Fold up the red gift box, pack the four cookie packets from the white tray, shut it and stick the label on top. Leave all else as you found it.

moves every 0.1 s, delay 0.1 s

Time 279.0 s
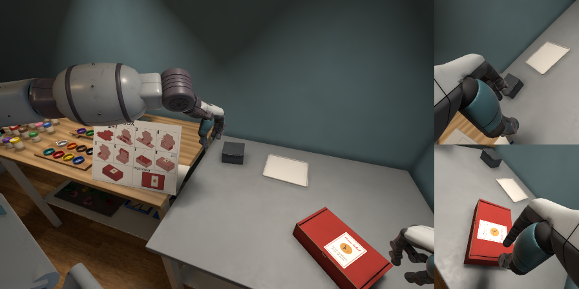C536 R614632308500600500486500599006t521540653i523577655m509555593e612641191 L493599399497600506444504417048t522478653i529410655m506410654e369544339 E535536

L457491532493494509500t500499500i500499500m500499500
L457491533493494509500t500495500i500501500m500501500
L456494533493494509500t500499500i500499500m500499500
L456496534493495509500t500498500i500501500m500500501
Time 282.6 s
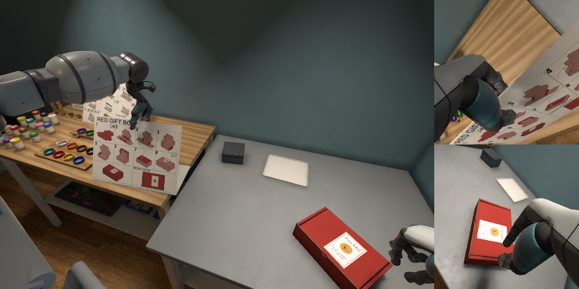C536 R614633308500600500486500599006t521540653i523577655m509555593e612641191 L412610438459583461481451415019t522462653i530423654m506422654e371544340 E535536

Lt500497500i500503500m500503500
Lt500496500i500504500m500504500
Lt500495500i500505500m500504500
Lt500496500i500504500m500504500
Lt500496500i501500500m500500501
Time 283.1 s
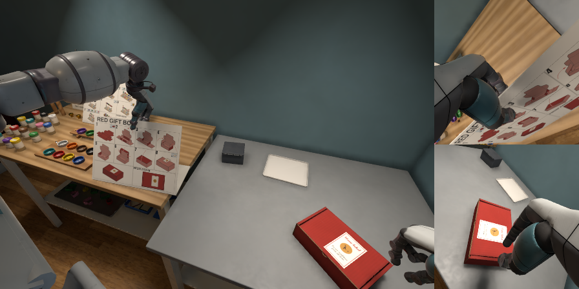C536 R614633308500600500486500599006t521540653i523577655m509555593e612641191 L412610438459583461481451415012t522458653i530426655m506425654e371544340 E535536

Lt500496500i500499500m500499500
Lt500496500
Lt500496500
Lt499496500
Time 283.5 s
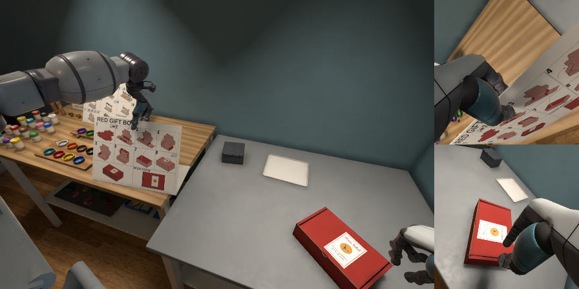C536 R614633308500600500486500599006t521540653i523577655m509555593e612641191 L412610438459583461481451415008t522453653i530425655m506425655e371544340 E535536

Lt499496500
Lt500495498i500504499m500502499
Lt502487495i500510497m500505498
Lt503480491i500516494m500508497
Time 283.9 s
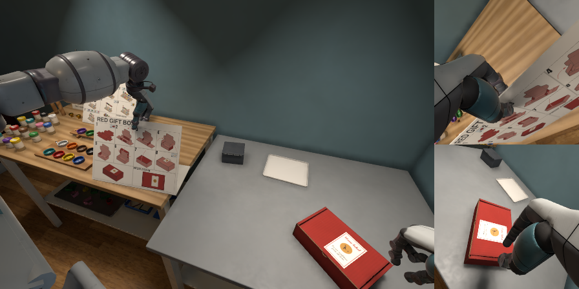C536 R614633308500600500486500599006t521540653i523577655m509555593e612641191 L412610438459583461481451415001t522448652i530427654m506426654e371544340 E535536

Lt502481491i500515494m500507497
Lt502481492i499515494m501507497
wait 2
L500498500
L500496500
L500492500
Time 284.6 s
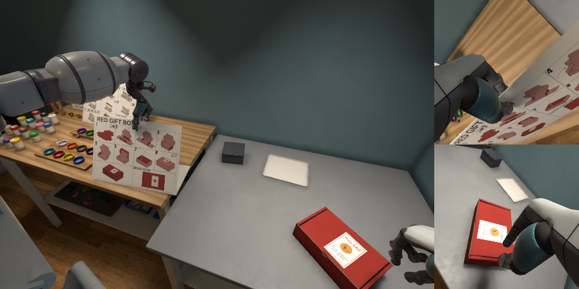C536 R614633308500600500486500599006t521540653i523577655m509555593e612641191 L412610438459583461480451415000t522446651i529428654m506428653e371544340 E535536

L500490500
L500487500
L501484499
L501481500
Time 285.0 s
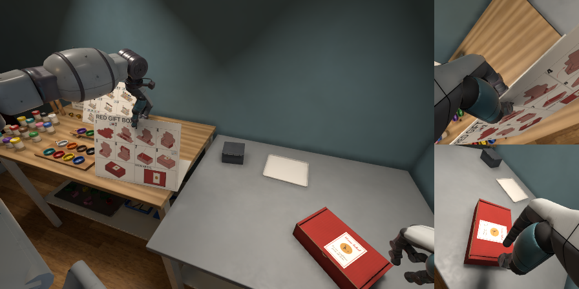C536 R614633308500600500486500599006t521540653i523577655m509555593e612641191 L412607438459583462480451415000t522446652i529428654m506428653e370543340 E535536

L501481500
L500488500
hold
hold
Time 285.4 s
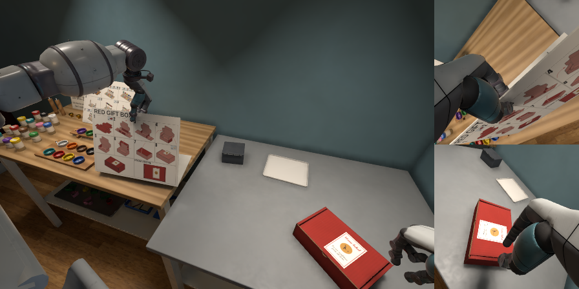C536 R614633308500600500486500599006t521540653i523577655m509555593e612641191 L412600438459583462480451415000t522446652i529428654m506428653e370543340 E535536

hold
hold
L511496494
L523493488
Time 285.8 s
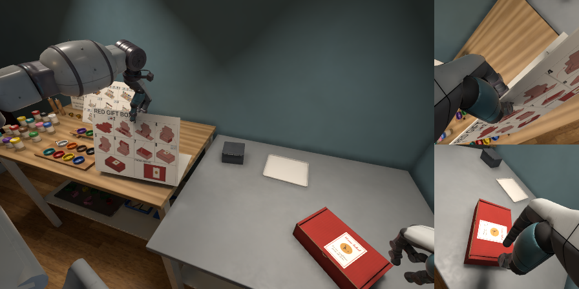C536 R614633308500600500486500599006t521540653i523577655m509555593e612641191 L412600438459583462480451415000t522446652i529428654m506428653e371543340 E535536

L532491483500501500500
L535492481e503495503
L541494478499501500500e504494503
L547496475499501500500
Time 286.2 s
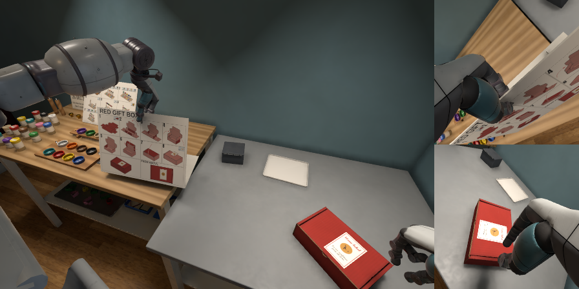C536 R614632308500600500486500599006t521540653i523577655m509555593e612641191 L423598432459583462480451415000t522446652i529428654m506428653e371542340 E535536

L551497473499502500500
L552499472
L552498472499501500500
L553497473e516494513
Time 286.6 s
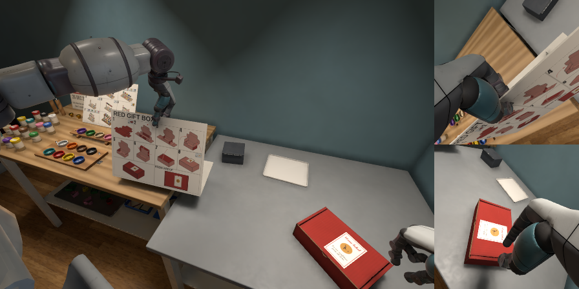C536 R614633308500600500486500599006t521540653i523577655m509555593e612641191 L443597422457583463478451416000t522446652i529428654m506428653e375541344 E535536

L552497473499501499500e518493514
L552498473499501499500e520494515
L551498473499502500500e523495516
L550499473e526495517
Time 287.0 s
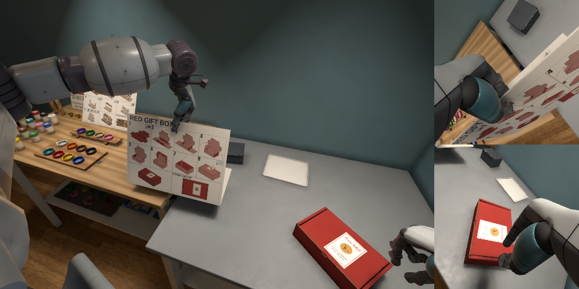C536 R614632308500600500486500599006t521540653i523577655m509555593e612641191 L464596411457583464476451416000t522446652i529428654m506428653e382538349 E535536

L549498474500501500500e527495517
L549500474e528496517
L548500474499501500500e530496517
L548498475e531494516
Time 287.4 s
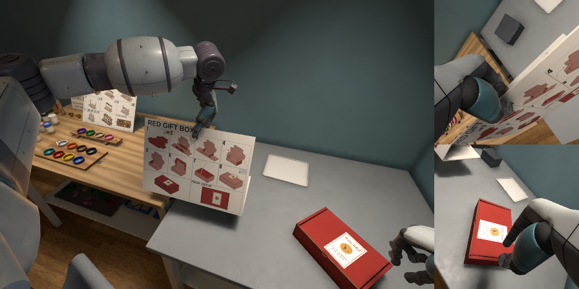C536 R613633308500600500486500599006t521540653i523577655m509555593e612641191 L484596400456583465475451416000t522446652i529428654m506428653e393537357 E535536

L547499475499501500500e534495516
L547501474499502500500e537496516
L545505476e535498514
L541510479e533500512
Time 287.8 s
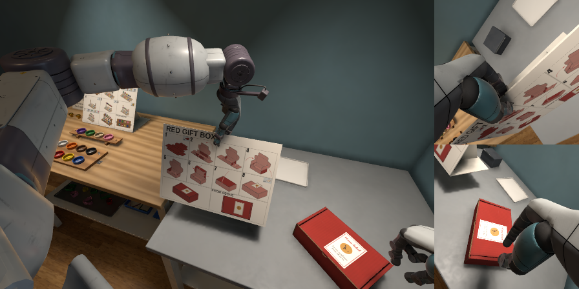C536 R614633308500600500486500599006t521540653i523577655m509555593e612641191 L503596390456582465473450417000t522446652i529428654m506428653e407535363 E535536

L531520484e526505509
L521528488e518509507
L510531494500501500500
L504530498
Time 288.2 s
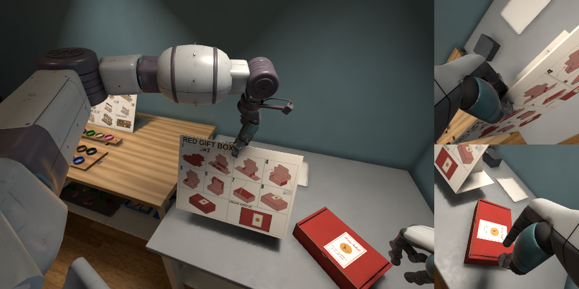C536 R614633308500600500486500599006t521540653i523577655m509555593e611641191 L517604383455582465473450418000t522446652i529428654m506428653e419536368 E535536

L501528500500500499500
L500527500
L500518499
hold
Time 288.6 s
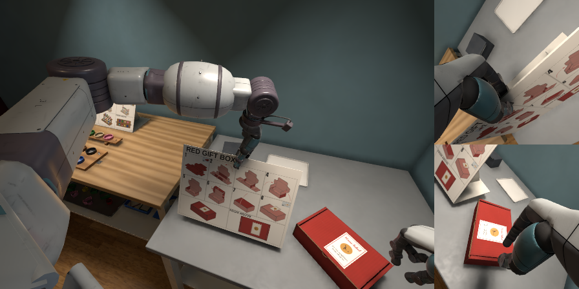C536 R614632308500600500486500599006t521540653i523577655m509555593e612641191 L518616382455583465472451418000t522446652i529428654m506428653e420541368 E535536

hold
hold
hold
L503505499
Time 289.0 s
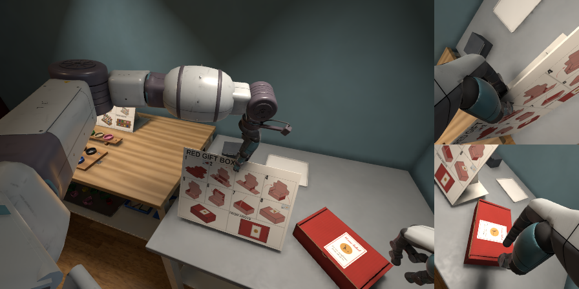C536 R614632308500600500486500599006t521540653i523577655m509555593e612641191 L518617382456583466472451418000t522446652i529428654m506428653e420542368 E535536

L506509497
L506511497
L503509500500501500500e504500501
L502508505
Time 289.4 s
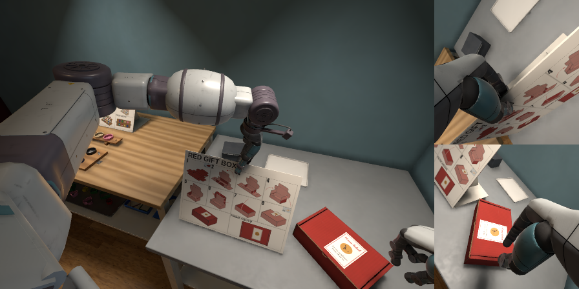C536 R613632308500600500486500599006t521540653i523577655m509555593e612641191 L519620381456583465472451418000t522446652i529428654m506428653e422544369 E535536

L503507509
L504507511
L504507512
L504506512
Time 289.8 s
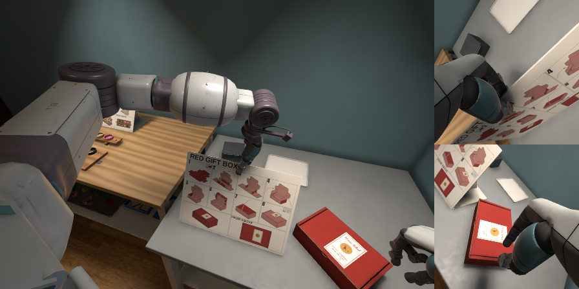C536 R614632308500600500486500599006t521540653i523577655m509555593e612641191 L521624384455583466472451418000t522446652i529428654m506428653e424544370 E535536

L504505511
L503503507
hold
hold
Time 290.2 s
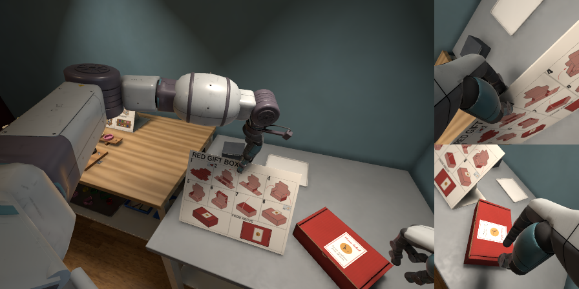C536 R614632308500600500486500599006t521540653i523577655m509555593e612641192 L522625389455583466472451418000t521446652i529429654m506428653e426545370 E535536

hold
hold
Rt500497500i500503500 L500502501t501490496i500507498m500502499
Rt500493500i499507499 L500501501t500499500i500499500m500499500
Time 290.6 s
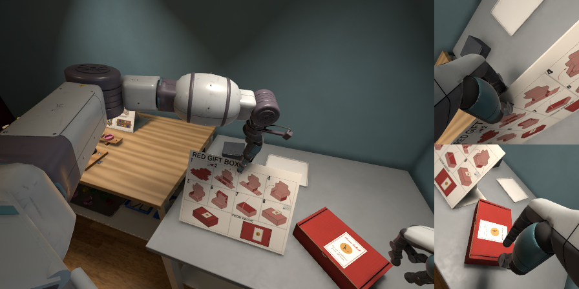C536 R614632308500600500486500599006t521540653i523577655m509555593e612641191 L522625389455583466472451418000t521447652i529430653m506429653e426545370 E535536

Rt500490500i499510499 Lt500501500
Rt500489500i498511500 Li500499500m500499500
Rt500489500i498510500 Li500499500m500499500
Ri499507500 Lt501499499i500498500m500498500
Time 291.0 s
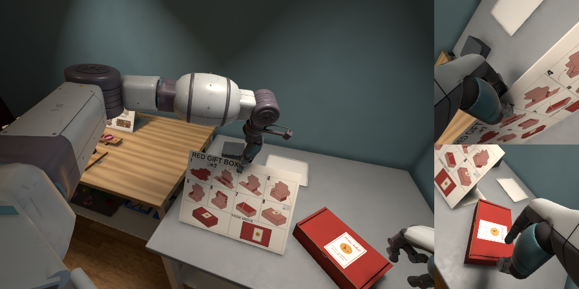C536 R613632308500600500486500599020t521530653i522586654m509555593e612641191 L522625389455583466472451418002t521450652i529429654m506428653e426545370 E535536

Lt501503499i500495500m500495500
L501498501t500513500i500490501m500491501
L505490504t500520500i500487501m500488501
L511481507t500519501i500487501m500487501
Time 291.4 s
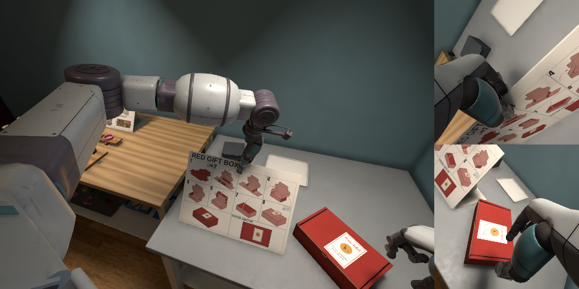C536 R614632308500600500486500599031t521523653i522593654m509555593e612641191 L522625389455583466472451418012t521455652i529423654m506422653e426545370 E535536

L514475509t500514501i500488500m499488500
L514475510t500509501i500490500m499490500e514487502
L513475510i500495500m500495500
L511473509501500500500t500502500i500499500m500499500
